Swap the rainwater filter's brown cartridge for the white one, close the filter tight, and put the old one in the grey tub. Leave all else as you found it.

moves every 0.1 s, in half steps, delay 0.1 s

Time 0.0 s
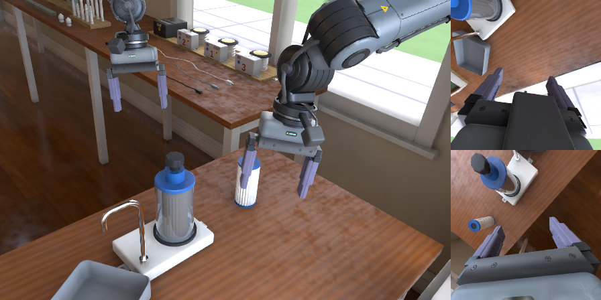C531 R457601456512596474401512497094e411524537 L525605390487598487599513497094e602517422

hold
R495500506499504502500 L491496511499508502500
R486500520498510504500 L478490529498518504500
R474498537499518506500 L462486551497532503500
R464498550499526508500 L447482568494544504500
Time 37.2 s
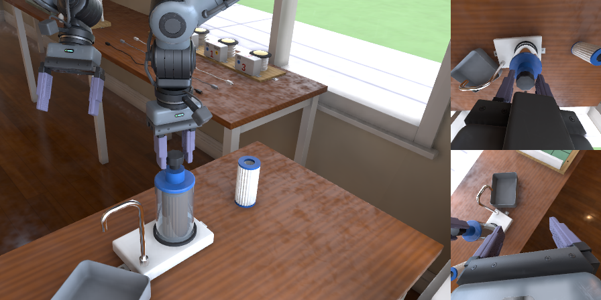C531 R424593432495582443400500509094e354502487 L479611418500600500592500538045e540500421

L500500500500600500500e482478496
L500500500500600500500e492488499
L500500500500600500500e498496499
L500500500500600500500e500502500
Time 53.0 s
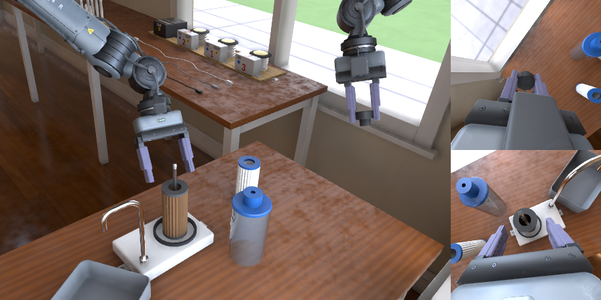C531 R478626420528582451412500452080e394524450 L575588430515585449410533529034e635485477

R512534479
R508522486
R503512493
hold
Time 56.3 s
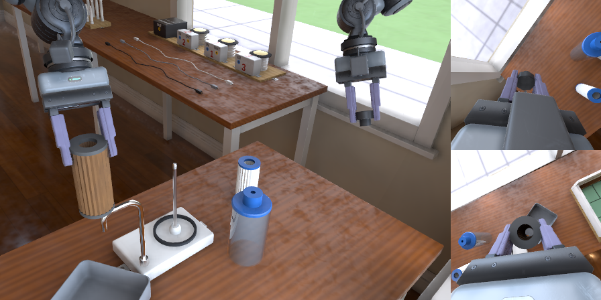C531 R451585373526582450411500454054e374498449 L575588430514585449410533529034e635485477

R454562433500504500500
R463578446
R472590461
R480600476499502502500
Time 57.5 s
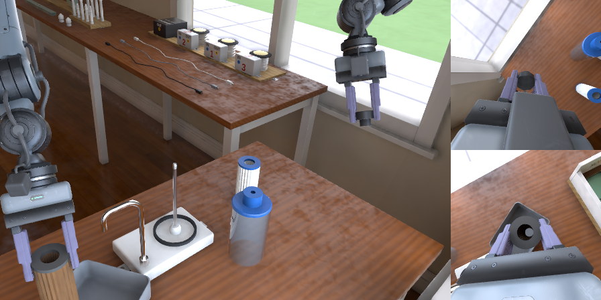C531 R439623356524582449410500457054e395518444 L575588430514585449410533529034e635485477

R503516499
R505534498
R506550501
R503556499
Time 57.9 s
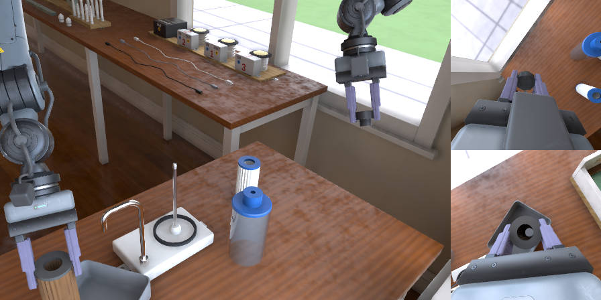C531 R440629356525583449410500457054e399520444 L575588430514585449410533529034e635485477

R500548500
R500532500
R498522499
R498518499
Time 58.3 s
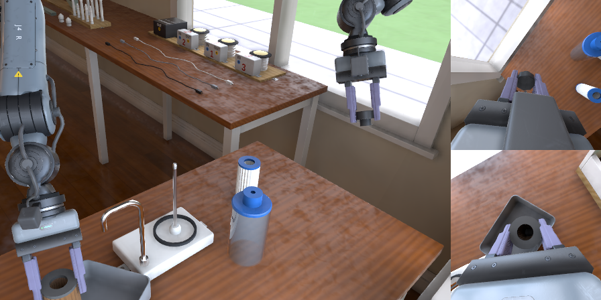C531 R440638356525582449410500457054e410527444 L575588430514585449410533529034e635485477

hold
R500502500
hold
hold
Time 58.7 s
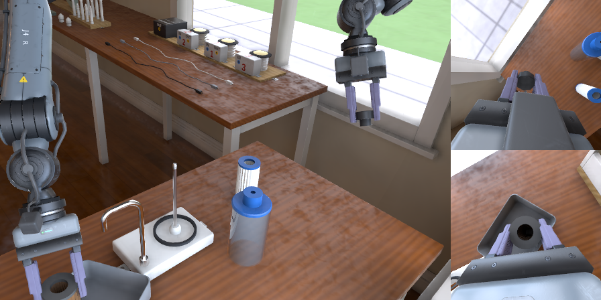C531 R440640356525582449410500457054e414529445 L575588430514585449410533529034e635485477

R500500500
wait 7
R500500500500500500530
hold
hold
hold
hold
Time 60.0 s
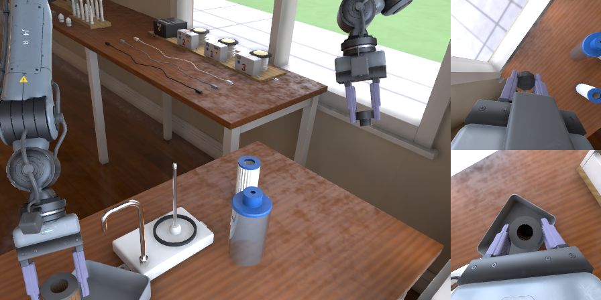C531 R440640356524582449410500457076e415529445 L575588430514585449410533529034e635485477

hold
R499496502
R493480515
R486462526
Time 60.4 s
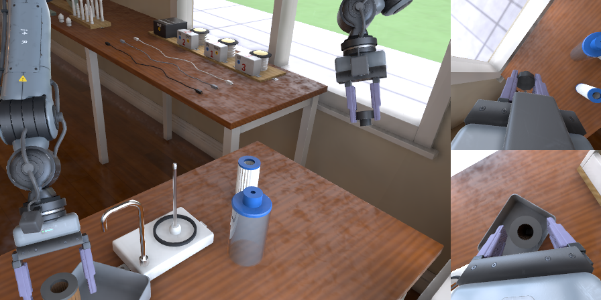C531 R440638357525582449410500457084e409527445 L575588430514585449410533529034e635485477

R480444535
R489430539
R500418538501496498500
R511412538501492498500
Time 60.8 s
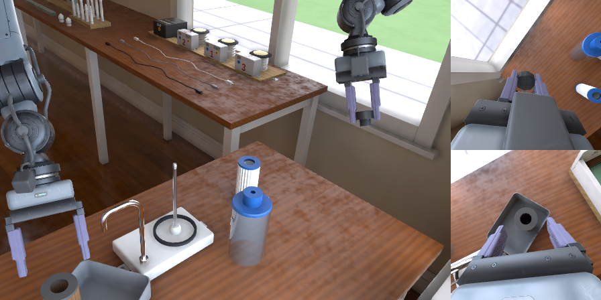C531 R437623365525582449410500456084e387517449 L575588430514585449410532529034e635485477

R521406536500490500500
R528404535500488500500
R533402535502488501500
R535406538502488501500
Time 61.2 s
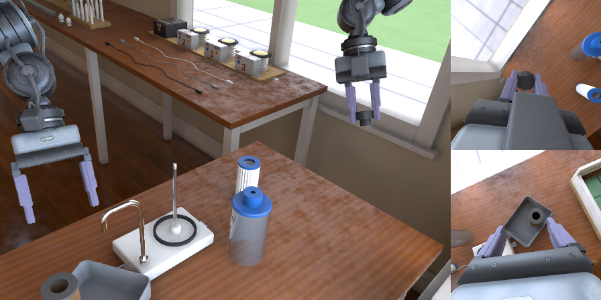C531 R442601374528583451414500449084e374505452 L575588430514585449410533529034e635485477

R544416549503486499500
R551430561503486499500
R560448571500486500500
R566468578500486500500e496488498
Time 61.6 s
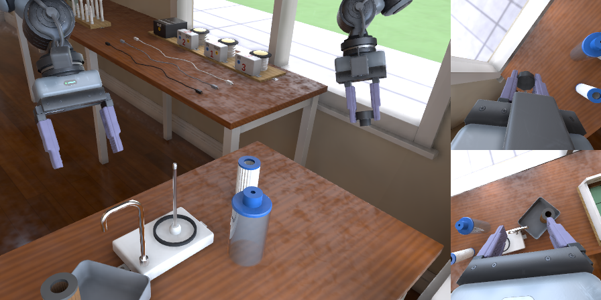C531 R453585387533583455419500441084e369499455 L575588430514585449410533529034e635485477

R570484582502488501500e506500492
R570494582502488501500e513514491
R571500585502488501500e518522490
R569502584500490500500e524522487
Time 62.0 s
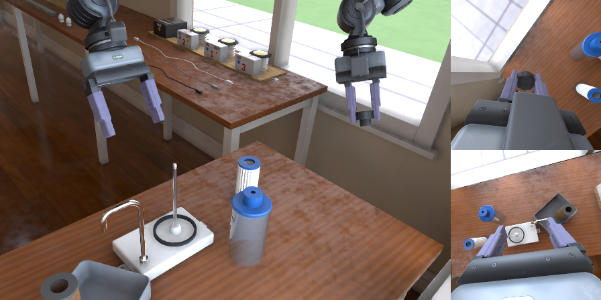C531 R468583406536583459425500434084e372501453 L575588430514585449410533529034e635485477

R569500584500490500500
R567500585502488501500
R567502583502488501500
R569502584500488500500
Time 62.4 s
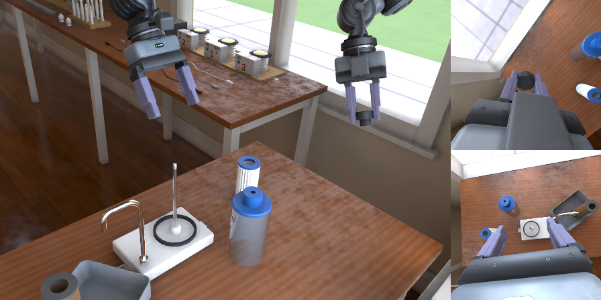C531 R483583425539584462431500428084e379507449 L575588430514585449410533529034e635485477

R569506584500488500500
R567516583502488501500
R563534579502488501500
R557552572500488500500e553542495
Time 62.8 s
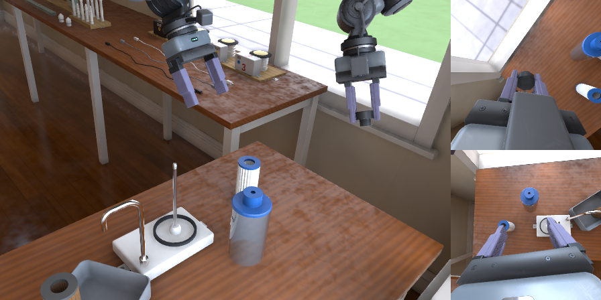C531 R498587443542584466438499421084e392517446 L575588430515585449410533529034e635485477

R551570563500488500500
R540582551502488501500
R533590544503488499500
R531594538501488498500
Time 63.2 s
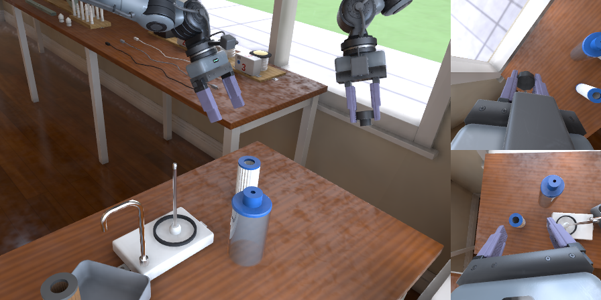C531 R508605456545585471446500416084e403525446 L575588430514585449410533529034e635485477

R532596532500488500500
R530590525500490500500
R526570510
R521546498
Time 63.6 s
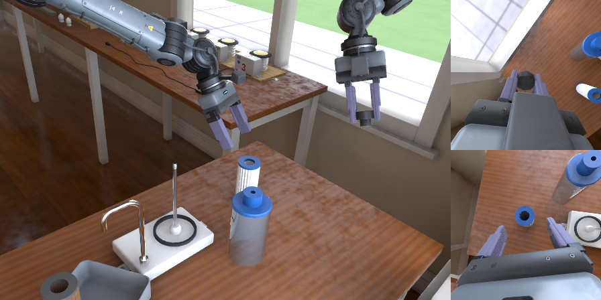C531 R515624461547584474451500413084e415532448 L575588430514585449410533529034e635485477

R511522496
hold
R498500499
hold
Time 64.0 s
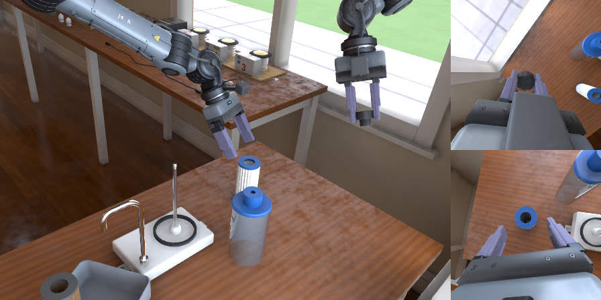C531 R516627460547584474451500413084e417534449 L575588430514585449410533529034e635485477

hold
R501502498
R507512494
R517526492
R522536490
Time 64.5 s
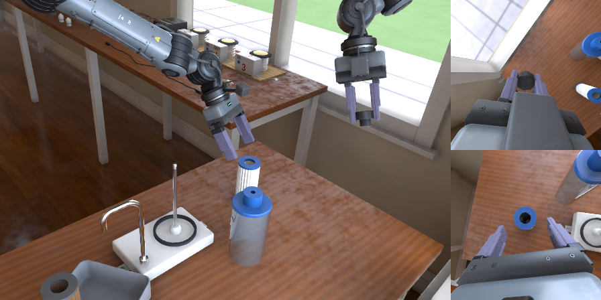C531 R517629459547584474451500413084e420535450 L575588430514585449410533529034e635485477

R524542487
R519536487
R515526491
R511520494
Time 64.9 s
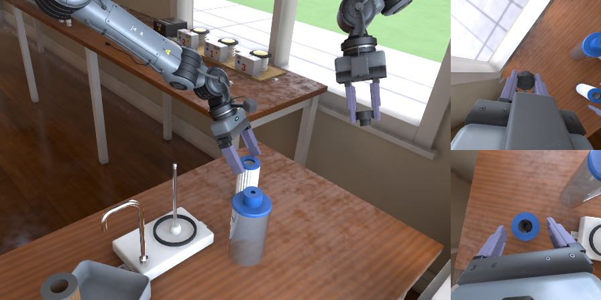C531 R522637457547584474451500413084e426538452 L575588430514585449410533529034e635485477

R509516495
R505510498
R501504498
hold
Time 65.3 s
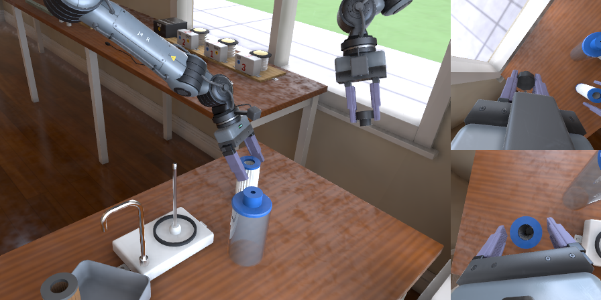C531 R524640456547584474451500413084e428539453 L575588430514585449410533529034e635485477

hold
R500498500502500501460
R500500500502500501460
R500500500500500500460
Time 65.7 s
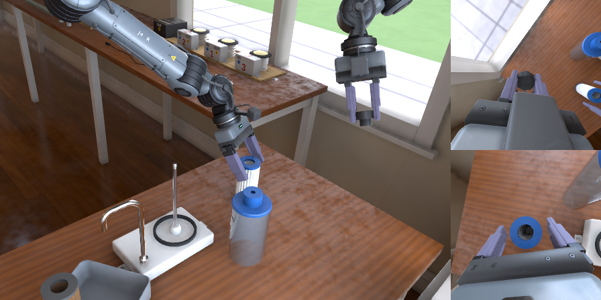C531 R524640456547585475451501413084e428539453 L575588430514585449410533529034e635485477

hold
R500500500500500500460
R499500497500500500460
R498500499500500500490
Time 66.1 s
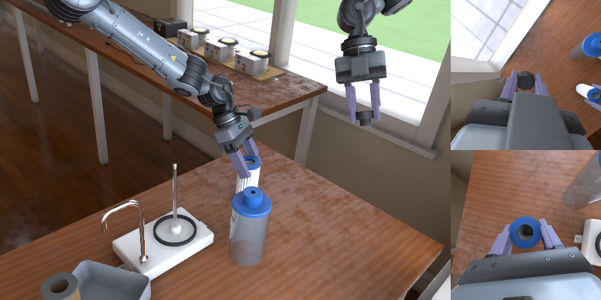C531 R524640456547585475451501413055e428539453 L575588430514585449410533529034e635485477

R500500500500500500490
R500488500500502500490
R501466498500504500500
R500438496500510500500
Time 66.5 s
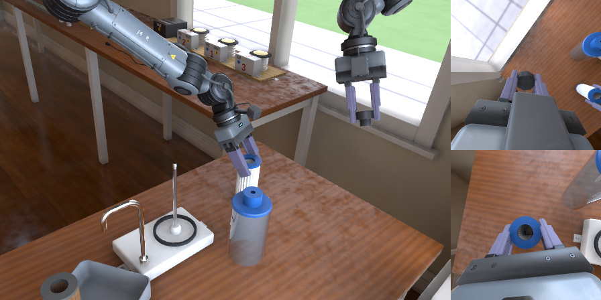C531 R523637456546585474450500413055e426538452 L575588430514585449410533529034e635485477

R496414494500514500500
R489402491499516502500
R484400482500518500500
R477404474500520500500
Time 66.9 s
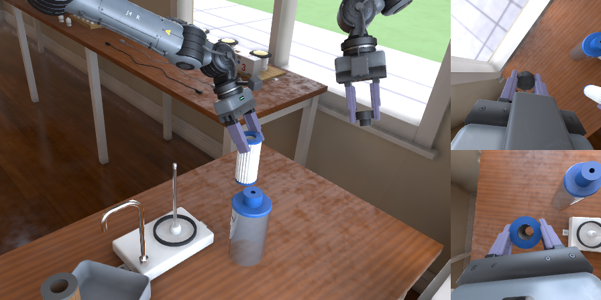C531 R521616453542585468440500420055e418534449 L575588430514585449410533529034e635485477

R467408467498520499500
R457416459498520499500
R448424450500522500500
R442436445500522500500e445518549
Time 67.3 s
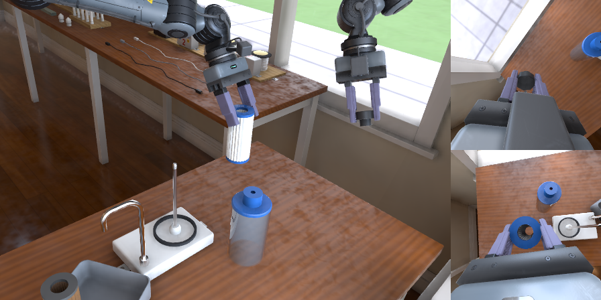C531 R512597444537585462428500431055e405534453 L575588430514585449410533529034e635485477

R435446440500520500500e451516550
R429456435500518500500
R427466429499518502500
R426474431499518502500
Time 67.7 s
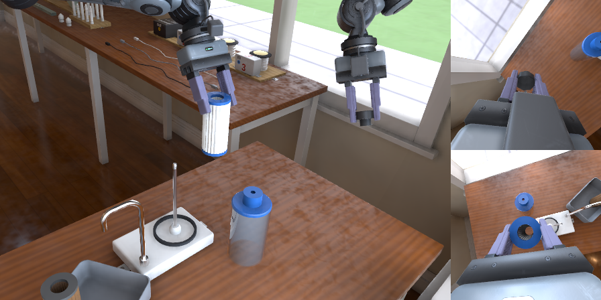C531 R496587430531585457419500442055e394535462 L575588430514585449410533529034e635485477

R426476431500516500500
R435480440500514500500
R452486456500510500500
R472492474500506500500
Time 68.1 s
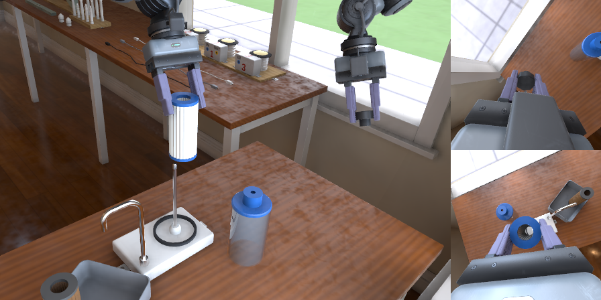C531 R482582417526585454413500451055e387531463 L575588430514585449410533529034e635485477

hold
hold
hold
R500500500
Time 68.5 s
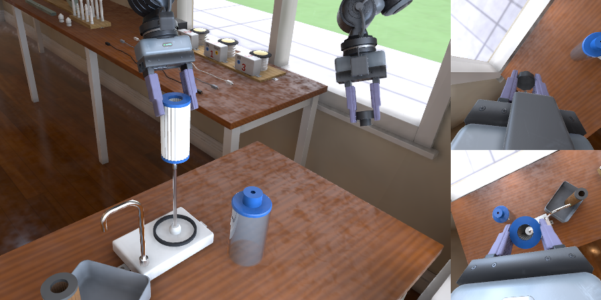C531 R481582416526585453412500452055e387531463 L575588430514585449410533529034e635485477

R500502500
R497522501
R497546503
R496572505
R498592504
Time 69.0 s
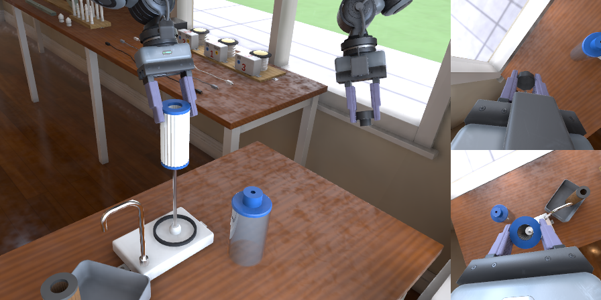C531 R481589416526585454412500452055e384530465 L575588430514585449410533529034e635485477

R497602501
R496606500
R497606501
R499600502
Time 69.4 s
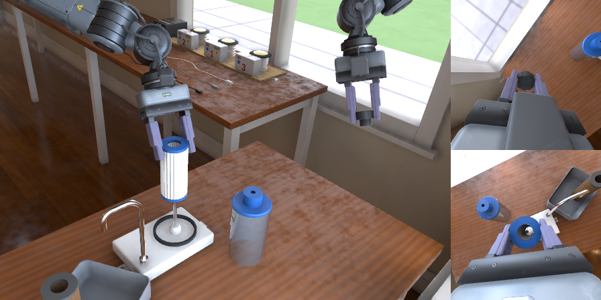C531 R480612416525585453412500452055e386533466 L575588430514585449410533529034e635485477

R502580501
R502556501
R499536502
R497526501
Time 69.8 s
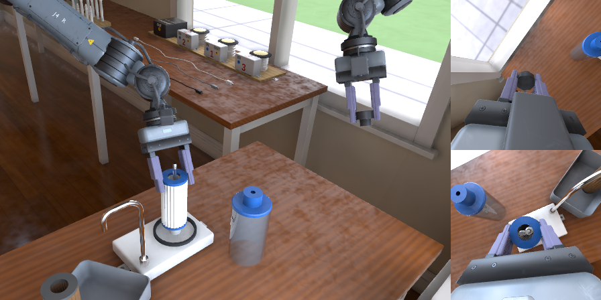C531 R480628416526585453412500452055e391536466 L575588430514585449410533529034e635485477

R500524500
R500522500499502502500
R498512499
hold
